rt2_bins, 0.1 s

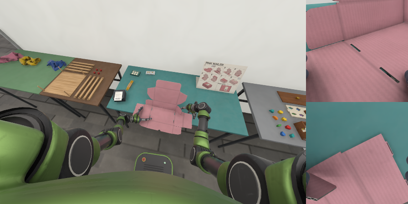R 567 -260 869, 13 -3 -99, -49 -87 -4, 126, tips 0 -74 146, 12 74 147, -12 74 147. L 533 140 817, 71 -64 -31, -68 -73 -6, 126, tips 0 75 146, 12 -74 147, -12 -74 146. Base. Camera 97 8 1748, 53 7 -85, 14 -99 0

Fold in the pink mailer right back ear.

0 126 139 128 127 126 125 0 128 128 128 128 128 128 128 128 128 128 128 128 128 128 128 19 128 128 128 128 128 128 128 128 128 128 128 128
